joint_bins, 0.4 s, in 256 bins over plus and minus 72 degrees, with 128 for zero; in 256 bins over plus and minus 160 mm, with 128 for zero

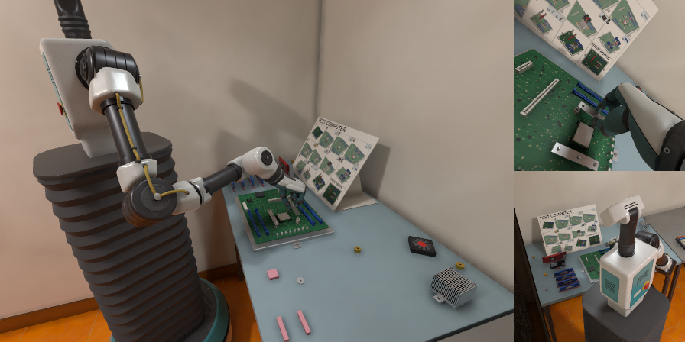R joints -14 35 109 7 -60 44, 395 -428 68, 5 -2 -100, 89 -44 6, 2, tips 17 36 124, 16 60 125, 7 45 63, -10 43 56, -22 42 51. Torso joints 424. Base. Camera -132 -881 510, 58 70 -41, 75 -66 -6

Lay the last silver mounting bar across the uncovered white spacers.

128 128 127 128 128 128 1 128 128 128 128 128 128 128 128 128 128 128 128 128 128 128 128 128 128 128
